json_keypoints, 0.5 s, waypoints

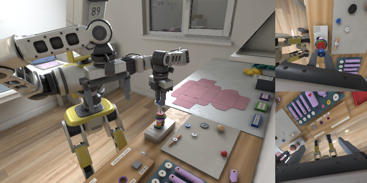R 402 -36 1106, 0 0 -100, 0 -100 0, 110. L 301 245 958, 0 0 -100, 100 5 0, 22. Base. Camera 847 -198 1369, -77 45 -45, 53 85 -6
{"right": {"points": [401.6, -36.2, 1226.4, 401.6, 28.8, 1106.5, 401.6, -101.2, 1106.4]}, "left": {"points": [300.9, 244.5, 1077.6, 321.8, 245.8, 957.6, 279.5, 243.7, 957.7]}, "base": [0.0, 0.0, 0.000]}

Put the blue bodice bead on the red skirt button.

{"right": {"points": [401.6, -36.0, 1226.6, 401.5, 29.0, 1106.6, 401.5, -101.0, 1106.5]}, "left": {"points": [300.2, 244.8, 1030.3, 310.4, 245.3, 910.3, 290.4, 244.3, 910.3]}, "base": [0.1, 0.0, 0.000]}
